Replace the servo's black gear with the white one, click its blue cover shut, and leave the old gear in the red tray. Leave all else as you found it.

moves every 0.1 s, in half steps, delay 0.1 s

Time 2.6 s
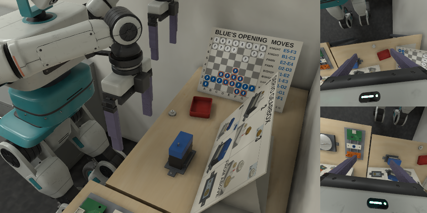C538 R481620380500600500546500589128e412564352 L500613474500600500546500589128e485554547

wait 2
L503498503500498500500
L508498509498494499500
L514496515497488497500
L518494519497484497500e486496519
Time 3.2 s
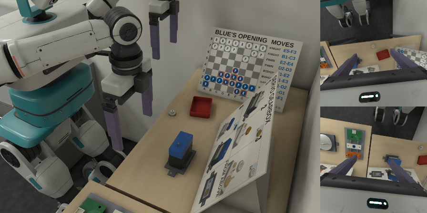C538 R481620380500600500546500589128e412564352 L502613476501600499542501591128e485555549

L523492525497482497500e482494521
L526490531497478497500e481498528
L528490538494472498500e478502534
L531492543493470496500e476506540
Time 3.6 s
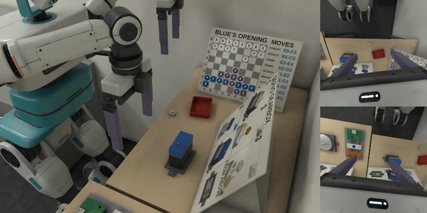C538 R481620380500600500546500589128e412564352 L507611481503600497528503596128e481554553

L533492547491468498500e473510543
L533492550490464499500e470510543
L530494553487460499500e470516546
L531498556486460501500e469522547
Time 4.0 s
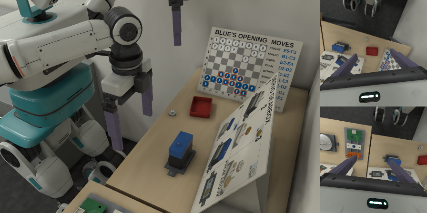C538 R481620380500600500546500589128e412564352 L514609492506599490502510599128e476556562

L529504558485460502500e469528547
L528508556483458504500e469534547
L525514554481458507500e473542546
L522520548481460510500e477548541
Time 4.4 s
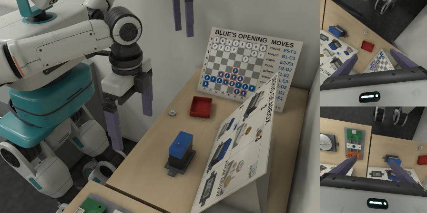C538 R481620380500600500546500589128e412564352 L520610504508597478471523593128e469563573

L518526540479462511500e481552537
L516532530477462514500e485556532
L515538519477466517500e492562527
L513544506476470519500e503566518
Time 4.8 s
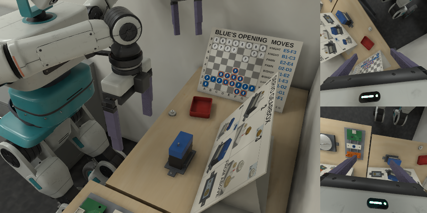C538 R481620380500600500546500589128e412564352 L524616512507593463443534575128e464575582

L509546489477472520500
L507546477479476521500e516566503
L506546463480480523500e524564497
L504544447483484522500e529564488
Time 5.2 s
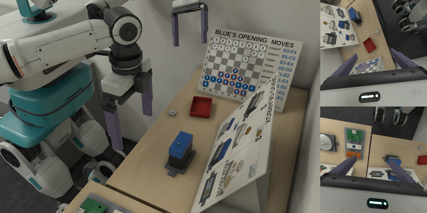C538 R481620380500600500546500589128e412564352 L526626509501586448424535555128e466590585

Re500500500 L498540435486490522500e537558479
L496536425486494522500e542546473
L497530418490496521500e547540464
L493530420497498521500e551534457
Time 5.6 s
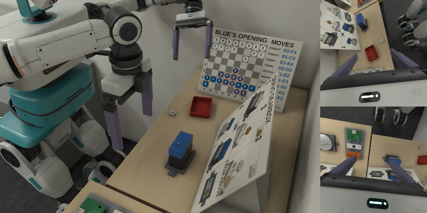C538 R481620380500600500546500589128e412564352 L526635494491579439415526546128e474602580

L492526424503502518500e555522450
L494526428508504515500e553512445
L494524434514504512500e554506438
L495520439517504507500e550490440
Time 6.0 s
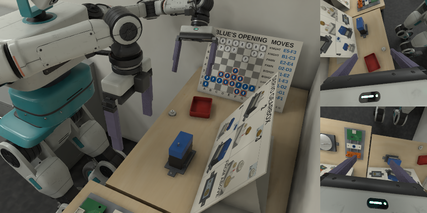C538 R481620380500600500546500589128e412564352 L525641476478580444413511549128e489608566

L496514444520506504500e548482436
L498508451524506500500e544474435
L502506459527504497500e536462441
L505502467527500494500e530458444
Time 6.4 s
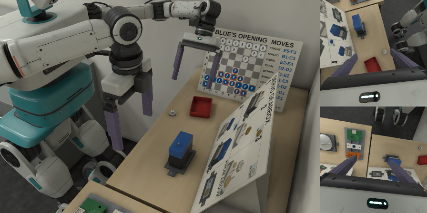C538 R481620380500600500546500589128e412564352 L524644466475587458415502553128e497605555

Re500500500 L508498473526500491500e523458446
L511496478525500490500e518454449
L515492486525498487500e513456455
L518488492523496486500e507456461
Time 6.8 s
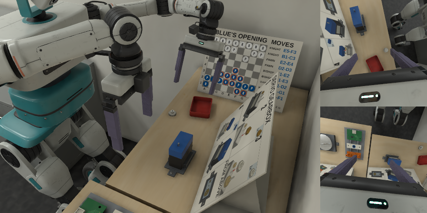C538 R481620380500600500546500589128e412564352 L526643460481595476415496553128e503595542

L518486495520496486500e505458464
L518484497517496486500e502460467
L518484500516496488500e501464469
L517484502516496488500e498468475
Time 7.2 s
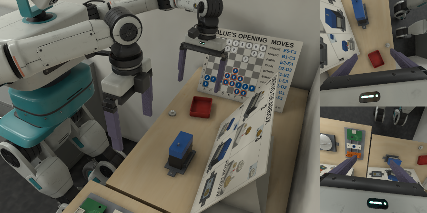C538 R481620380500600500546500589128e412564352 L530640459491599490413497549128e504586534

L514486502512496489500e497474482
L511488502508496491500e498476485
L509492502507496492500
L504494501
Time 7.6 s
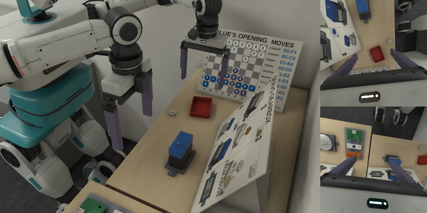C538 R481620380500600500546500589128e412564352 L533637460499600498411500546128e504580529

L502498501
hold
hold
R520516517 L500522500500500500460
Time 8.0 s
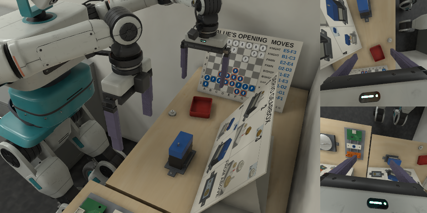C538 R481620380500600500546500589128e412564352 L534637460500600499411500546128e503579529

R542534537 L500546500500500500460
R557548553 L502554501502500501460
R565554559 L500546500
R568556562 L498526499500500500460
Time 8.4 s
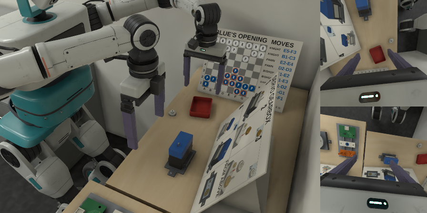C538 R492630390500600500546500589128e424568359 L534647460499600500411499546088e504583529

R569558563 L500508500498500499462
R569558563e564528567
R566556561
R557546550 L500500500
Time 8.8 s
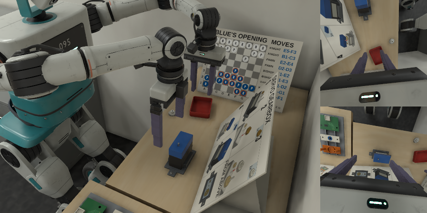C538 R505641402499600500546500589128e435573370 L534648460500600500411500546050e504583530

R545536540
R526518522
R508506507
R501500498
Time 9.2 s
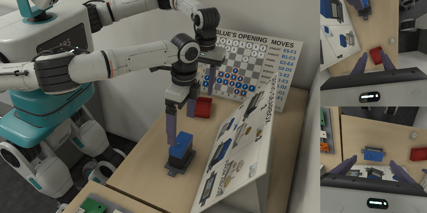C538 R513647409500600500546500589128e443579381 L534648460500600500411500546050e504583530

hold
R500502500500500500478
R500522500
R498544499
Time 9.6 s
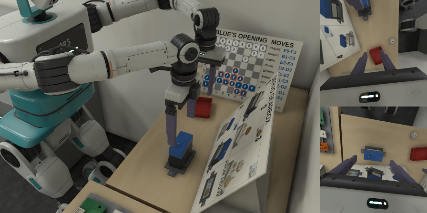C538 R513649409500600500546500589118e443580381 L533648460500600500411500546050e504583530

R500556497
R501556498
R502554501
R499548502
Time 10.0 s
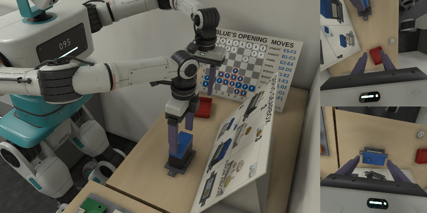C538 R513661409500600500546500589106e444585380 L534648460500600500411500546050e504583530

R498528499
R500508500
hold
R500500500500500500460
R500500500500500500460
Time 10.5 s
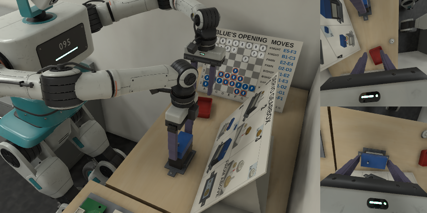C538 R513665409500600500546500589106e444587379 L533648460500600500411500546050e504583530

R500500500500500500460
hold
R500498500500500500460
R500498500500500500490
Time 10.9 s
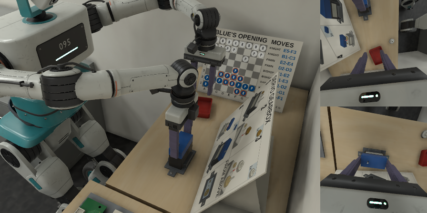C538 R513665409500600500546500589089e444587379 L534648460500600500411500546050e504583530

R500498500500500500490
R500498500500500500490
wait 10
R500478500
R498456499
R495434493
R485430484 L498500496
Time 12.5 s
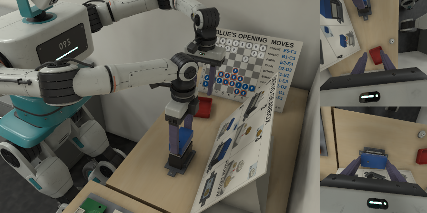C538 R512656408500600500546500589089e443583379 L533648460500600500411500546050e504583530

R465444461e466456457 L491502476
R445468436 L480504453
R432488422 L471508432
R431498421 L468508419
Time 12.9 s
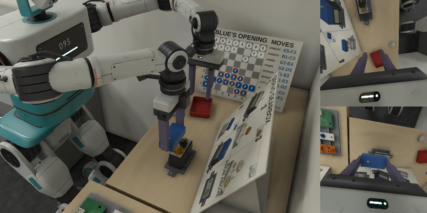C538 R502648396501600500546500589089e433576365 L530649451500600500411500546050e505583522

R431502421 L466508414
R429502420 L464508413500500500500
R431502421 L464508413e490496420
R434502424 L464508413
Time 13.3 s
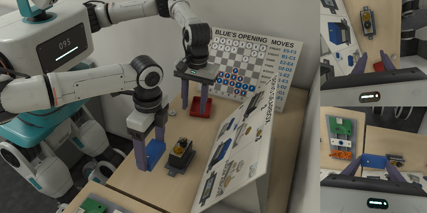C538 R489648381501600500546499589089e421575353 L523650434500600500411499546050e505584509

R442500436 L466508414
R457500452e453498475 L466510420
R477500475 L471506432
R494500492 L478504449
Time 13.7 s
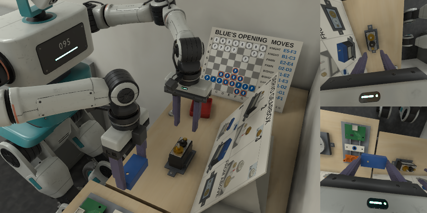C538 R478648368500600500546500589089e407576344 L516652416500600501411499546050e501584491

L490502472
L498502490
hold
hold
hold
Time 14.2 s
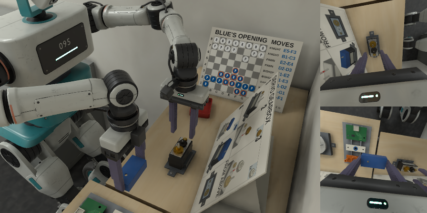C538 R477648368500600500546500589089e407576343 L514653411500600500411500546050e499585484

hold
hold
hold
R500502500
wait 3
L499520502500500500480
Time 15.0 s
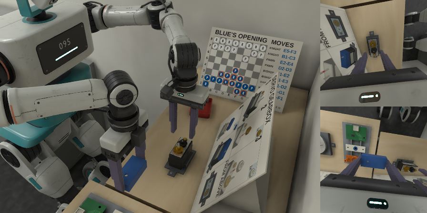C538 R477649368500600500546500589089e407576343 L514653411500600500411500546050e499585485

L500540503
L500548503
L502542501
L500524500
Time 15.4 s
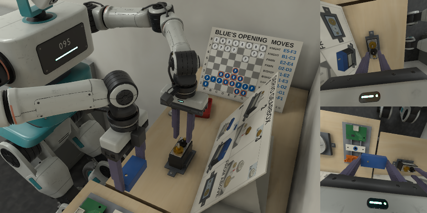C538 R477649368500600500546500589089e407576343 L514660411500600500411500546030e499588485

L500508500
hold
L500500500500500500470
hold
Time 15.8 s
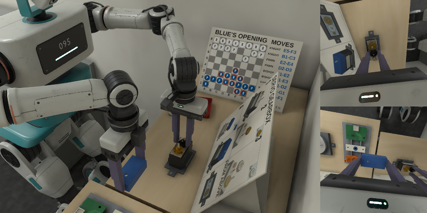C538 R477649368500600500546500589089e407576343 L514663411500600500411500546030e500590485

hold
hold
hold
hold
L500476500
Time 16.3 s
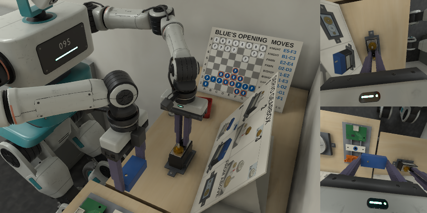C538 R477649368500600500546500589089e407576343 L514663411500600500411500546013e500590485

L502454504
L509442526
L519446551
L528466575
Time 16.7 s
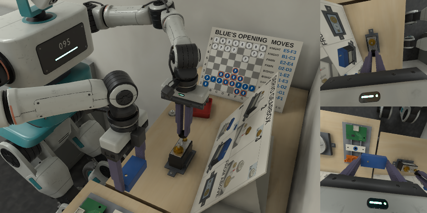C538 R477649368500600500546500589089e407576343 L515653415500600500411500546013e500586488

L533488590
L535500597
L536500598e511494587
L536500598
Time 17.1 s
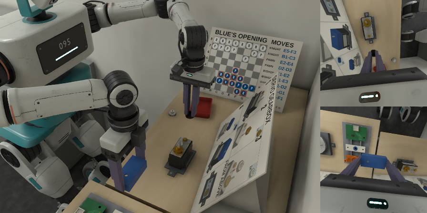C538 R477649368500600500546500589089e407576343 L523650438500600499411500546013e505583511

R500498500 L536500595
L536500595
L535502597
L535508597
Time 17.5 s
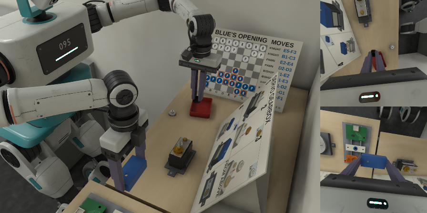C538 R477648368500600500546500589089e407576343 L530650456500600499411500546013e505584525

L534520591
L528548575
L521572552
L510574528e497524519
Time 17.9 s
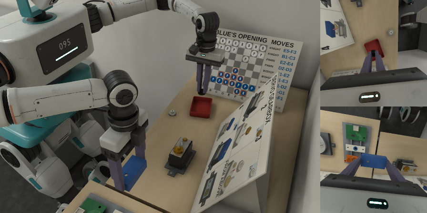C538 R477648368500600500546500589089e407576343 L536658474500600500411500546013e503588540

L502560510e499514507
L502532501
hold
L500500500
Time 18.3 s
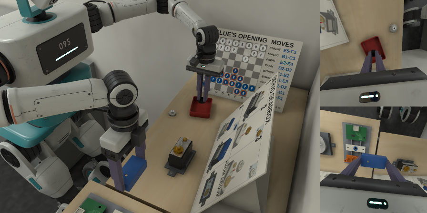C538 R477648368500600500546500589089e407576343 L538668477500600500411500546013e502592542

hold
L500504500
L498522499
L497540497
